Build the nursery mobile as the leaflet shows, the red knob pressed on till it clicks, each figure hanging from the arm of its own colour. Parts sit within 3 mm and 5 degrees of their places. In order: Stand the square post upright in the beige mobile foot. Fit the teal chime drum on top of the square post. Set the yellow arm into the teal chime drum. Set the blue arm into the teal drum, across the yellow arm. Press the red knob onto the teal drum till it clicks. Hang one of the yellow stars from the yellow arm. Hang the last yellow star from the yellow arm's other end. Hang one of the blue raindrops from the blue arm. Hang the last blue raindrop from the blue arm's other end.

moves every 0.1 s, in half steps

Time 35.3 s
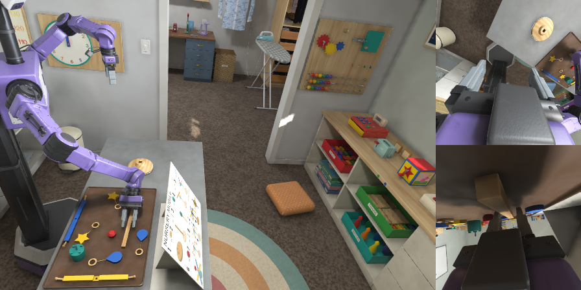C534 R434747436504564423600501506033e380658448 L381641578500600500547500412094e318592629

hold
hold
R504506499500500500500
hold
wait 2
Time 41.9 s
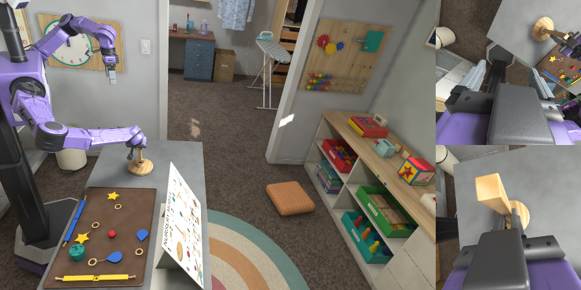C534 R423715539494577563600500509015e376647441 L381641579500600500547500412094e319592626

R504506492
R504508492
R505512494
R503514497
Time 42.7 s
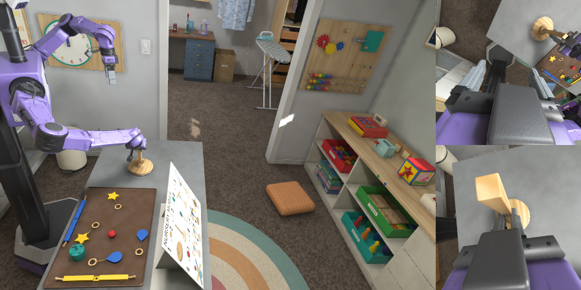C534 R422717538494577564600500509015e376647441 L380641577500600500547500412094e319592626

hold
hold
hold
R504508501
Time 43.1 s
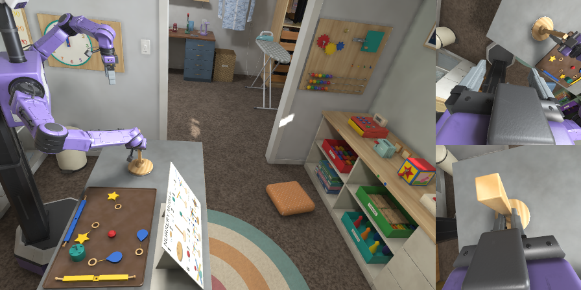C534 R422717538494577564600500509015e376648441 L380641578500600500547500412094e319592626

R504504501
R504500501
R504496501
hold
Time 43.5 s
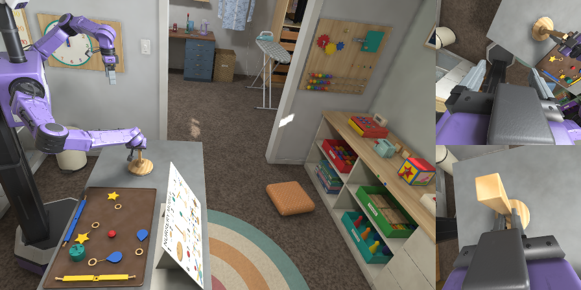C534 R423716538494577564600500509015e376647441 L381641578500600500547500412094e319592626

hold
hold
hold
R505504494
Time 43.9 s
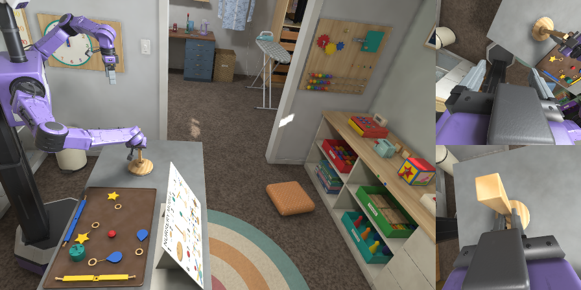C534 R423716539494577563600500509015e376647441 L380641578500600500547500412094e319592626

hold
hold
hold
hold
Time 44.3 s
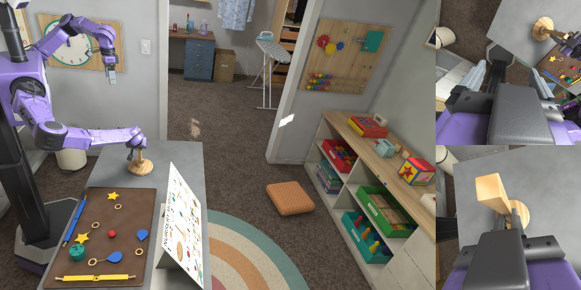C534 R423715538494577564600500509015e375647440 L380641578500600500547500412094e320592625

hold
hold
hold
hold
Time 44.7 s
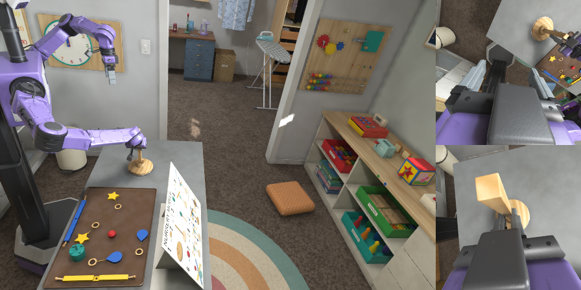C534 R422715538494577564600500509015e375647440 L380641577500600500547500412094e319592625

R503506501498500501500
R503508503497500499500
R503510503
R503514501
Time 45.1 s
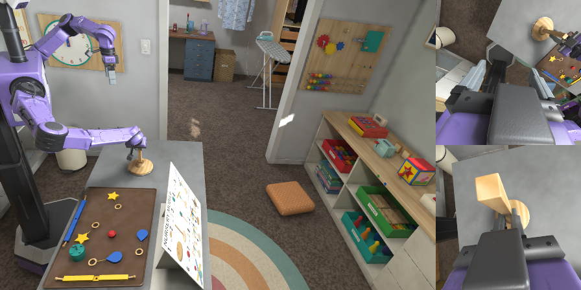C534 R422716539495578563600499509015e376647441 L380641578500600500547500412094e319592626

R504514499498500501500
R503516497
hold
R503512495
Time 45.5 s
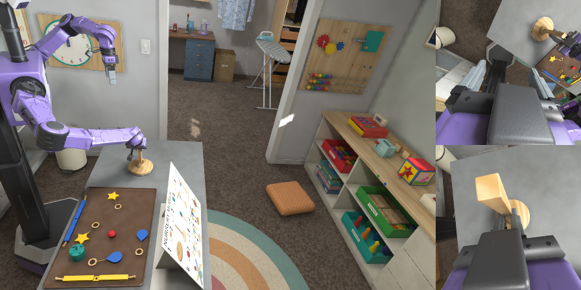C534 R422717539495578562600500509015e376647441 L381641578500600500547500412094e320592625

hold
hold
hold
R503512497
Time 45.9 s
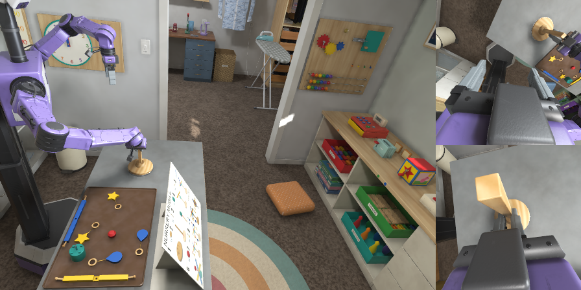C534 R422718539495578563600499509015e376647441 L381641578500600500547500412094e320592625

R503520497
R503530497
R503538497
R503540497
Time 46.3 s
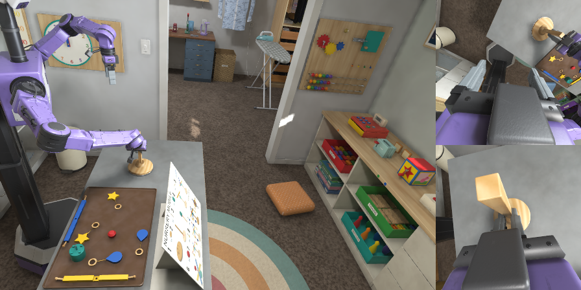C534 R422721539495578562600500509015e377648442 L381641578500600500547500412094e320592625

R503538497
R503530497
R503522497
R503514497
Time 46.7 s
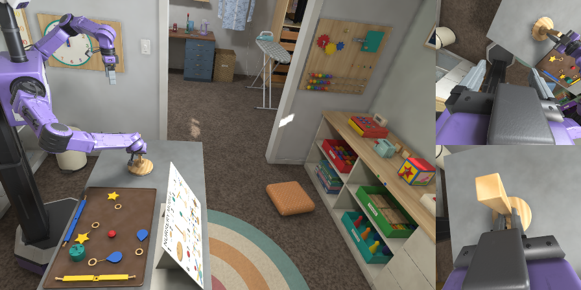C534 R422725539495578562600500509015e377650443 L380641578500600500547500412094e320592625

hold
hold
hold
R503508497500500500519
hold
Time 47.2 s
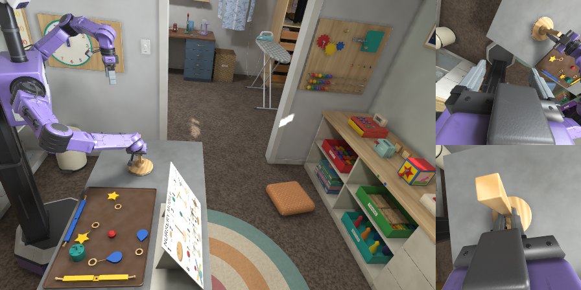C534 R422725539495578562600500509023e377650443 L381641578500600500547500412094e320592625

hold
hold
hold
hold
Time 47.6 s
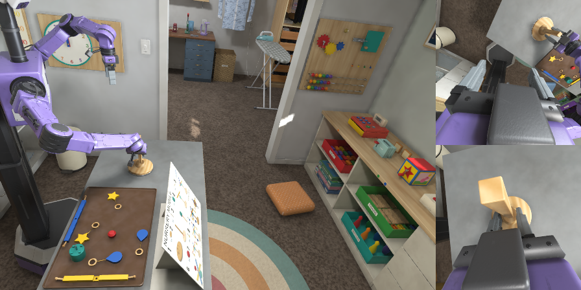C534 R422726539495578562600499509034e377650443 L381641578500600500547500412094e320592625

R504498492
R505490488
R506476477
R504464467 L506500498
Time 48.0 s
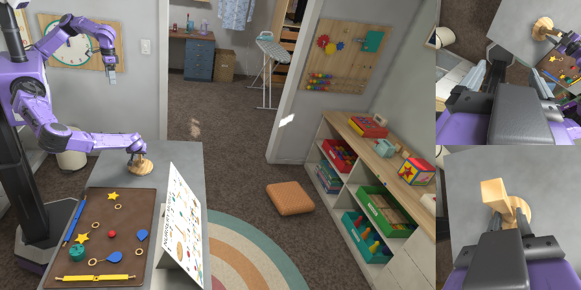C534 R423724538495578562600499509034e377649442 L381641578500600500547500412094e320592625

R502454447498498501500
R500452425493496498538
R491458398486492496500
R486468373481490493500
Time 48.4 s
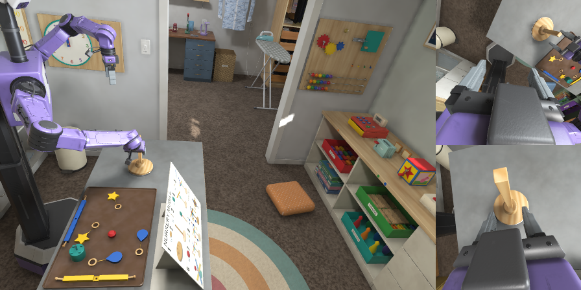C534 R422716528495580560599498510071e371644436 L381641578500600500547500412094e320592625

R477482352477488493500
R472492337476486491500e420448452 Le472496546
R468500328475486493500
R466506324475486493500
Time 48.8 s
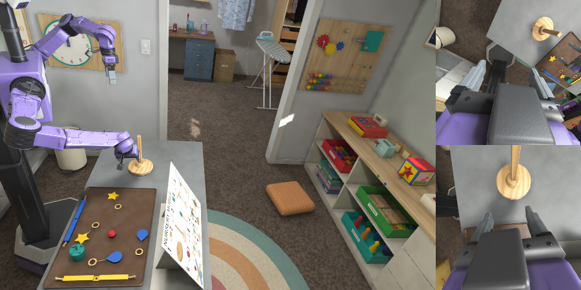C534 R418713505496586550599495516072e359637429 L381641578500600500547500412094e320592625

R469508325475488495500
R469512327477488494500
R468516330477488494500
R469518332477488494500
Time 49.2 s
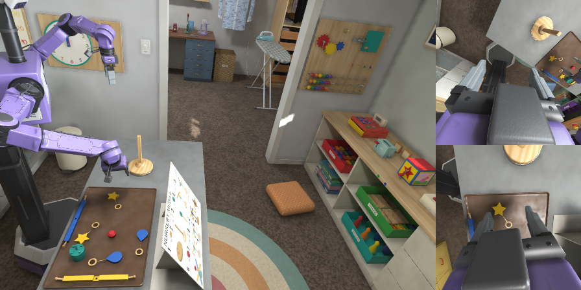C534 R412714478497592539597493523072e347631425 L380641577500600500547500412094e319592626

R469522334477488494500
R470524336476488497500
R469528340476488497500
R470532342476488497500
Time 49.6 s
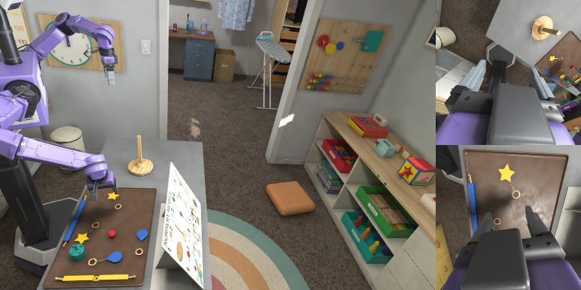C534 R407718451497596529595494530072e339627423 L380641575500600501547500412094e318592630

R468538342475488495500e444480496
R468546336475486495500
R469558332474486498500
R471568331474486498500
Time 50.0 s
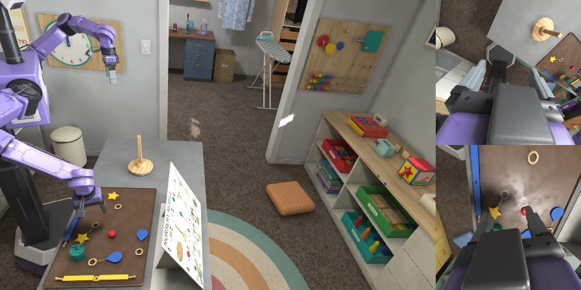C534 R402723427498599516593496537072e335627423 L381641579500600499547499412094e318592630

R473572347476488497500
R477570367478488496500
R484558400482490497500
R489544432485492498500
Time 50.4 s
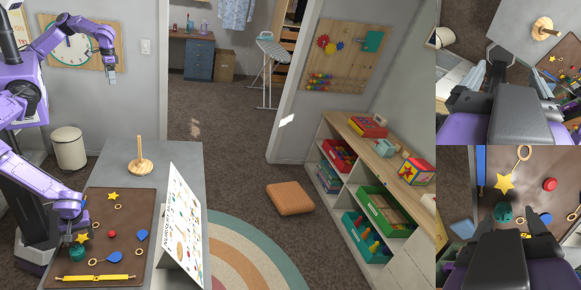C534 R397734405499600505590499544072e336630422 L381641577500600500547500412094e318592630

R498526465
hold
hold
hold
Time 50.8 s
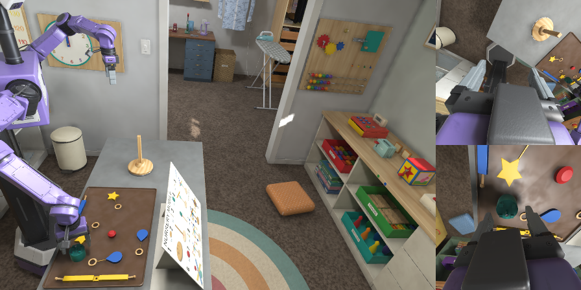C534 R397736401499600500589501546072e338631422 L381641578500600500547500412094e318593630

R501504497
hold
hold
hold
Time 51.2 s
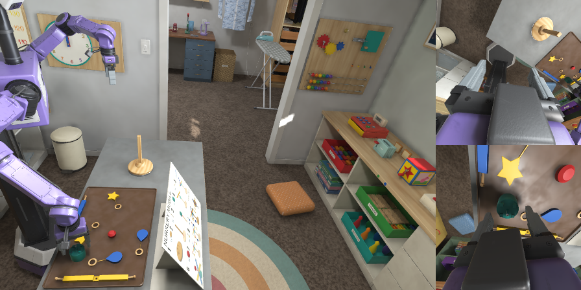C534 R397737401499600500589501545072e337631422 L381641578500600500547500412094e318593630

hold
hold
hold
R500510500
